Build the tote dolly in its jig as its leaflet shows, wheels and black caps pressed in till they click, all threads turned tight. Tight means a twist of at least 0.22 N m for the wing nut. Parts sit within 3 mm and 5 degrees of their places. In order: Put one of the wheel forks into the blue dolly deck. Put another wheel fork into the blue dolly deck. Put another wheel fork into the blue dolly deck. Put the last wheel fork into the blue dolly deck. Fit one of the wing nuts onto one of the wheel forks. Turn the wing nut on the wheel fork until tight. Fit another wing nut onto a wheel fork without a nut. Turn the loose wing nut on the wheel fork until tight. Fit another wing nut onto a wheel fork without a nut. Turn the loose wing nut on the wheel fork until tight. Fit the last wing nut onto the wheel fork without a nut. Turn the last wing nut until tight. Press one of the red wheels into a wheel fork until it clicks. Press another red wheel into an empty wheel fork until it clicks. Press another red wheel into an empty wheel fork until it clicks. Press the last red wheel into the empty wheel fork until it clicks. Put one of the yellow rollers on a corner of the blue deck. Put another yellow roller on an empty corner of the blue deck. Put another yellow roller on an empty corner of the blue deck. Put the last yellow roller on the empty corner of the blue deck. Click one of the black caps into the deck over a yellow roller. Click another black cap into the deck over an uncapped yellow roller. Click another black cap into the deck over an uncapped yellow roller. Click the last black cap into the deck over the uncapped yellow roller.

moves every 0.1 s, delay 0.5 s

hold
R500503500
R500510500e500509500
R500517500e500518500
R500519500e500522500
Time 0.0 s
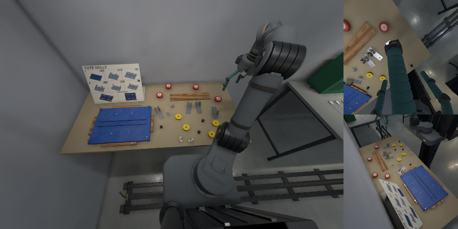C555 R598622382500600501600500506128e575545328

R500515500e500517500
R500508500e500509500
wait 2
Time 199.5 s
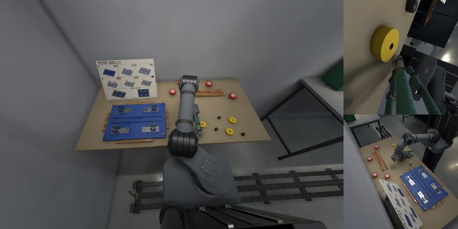C555 R545675331524540412589455503046e523597363

R500500500511500503500
R500500500515500504500e498473474
R500500500517500505500
R500500499518500505500
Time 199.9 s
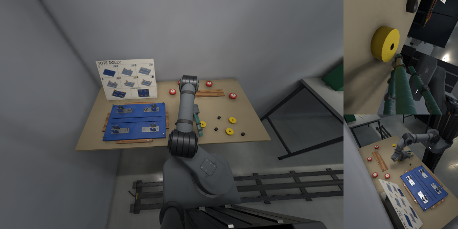C555 R545675331524542412589455502053e523596362

R500500500518500505500
R500500500518500505500
R500500500518500505500
R500500500517500505500
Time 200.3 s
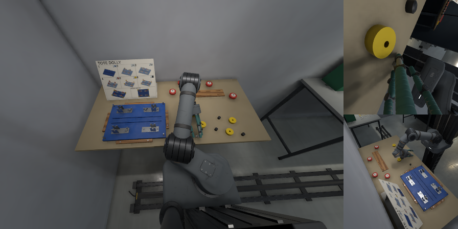C555 R545675331521561423592461494053e523584352

R500501500517501505500
R500501500518501505500
R499501500518500504500
R499501500517500504500
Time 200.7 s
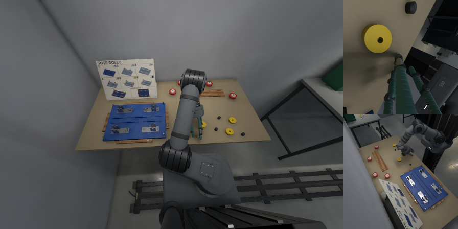C555 R545675331515581443594471484053e523571337

R499502500517500505500
R500502501518500506500
R500501501516500505500
R499501501513500504500
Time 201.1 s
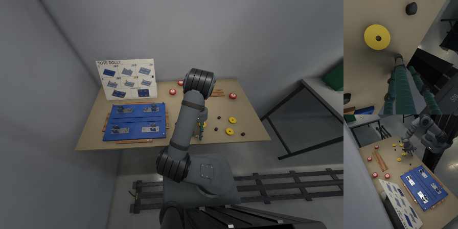C555 R545675331509594466596483477053e524561321

R499501501509500502500e504493490
R500500500504500501500
hold
hold
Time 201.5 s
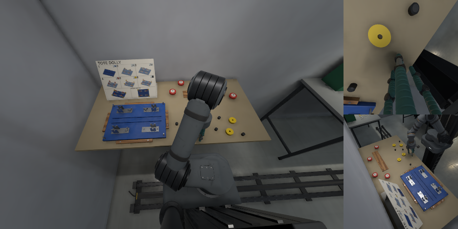C555 R545676331502600492597496474053e526555308

R501504500500499500500
R502507501
R502505501500499500460
R501501500500499500460
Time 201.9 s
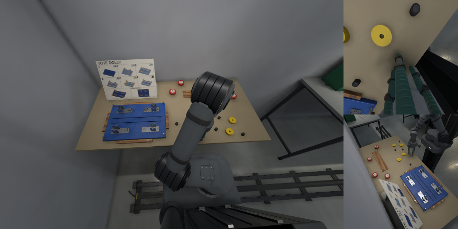C555 R545676331500600500597500474053e527553305

R500500500500500500460
R500500500500500500460
R500500500500500500461
hold
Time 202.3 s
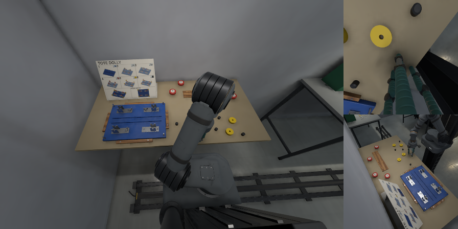C555 R546678331500600500597500475052e529554306

hold
hold
hold
hold
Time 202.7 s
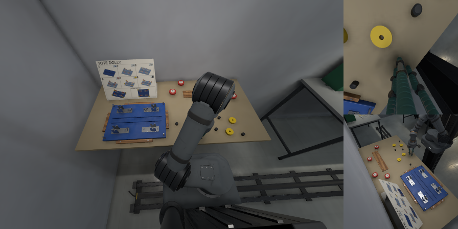C555 R546678332500600500597500476022e529554306

hold
hold
R500487500
R498473502500499500500
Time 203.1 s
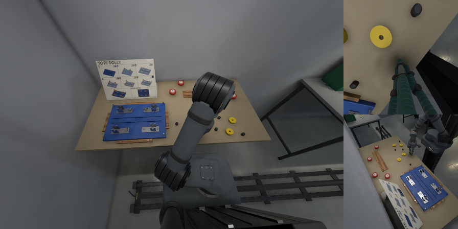C555 R546678331500600500597500476017e529554306

R493463507500496500500
R487461515499493500500
R479467524499489500500
R474476530500487500500
R474485529500487500500
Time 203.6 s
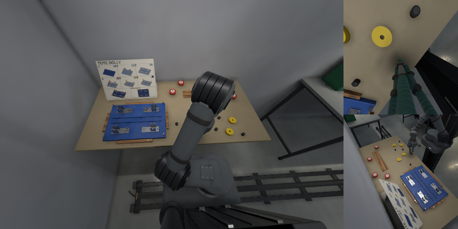C555 R545672332500600500597500476017e526551303

R478492524500486501500
R488497514500480501500
R496499505501471501500
R500500500501462501500
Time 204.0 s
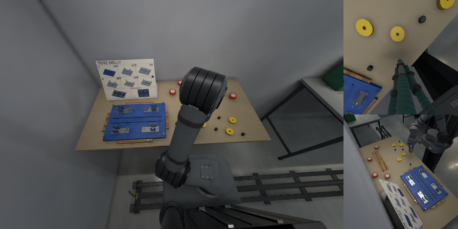C555 R537658341501600500600499491017e517546301

R500500499500457501500
R500500500499455500500
R500500500499454500500
R500500500500454500500
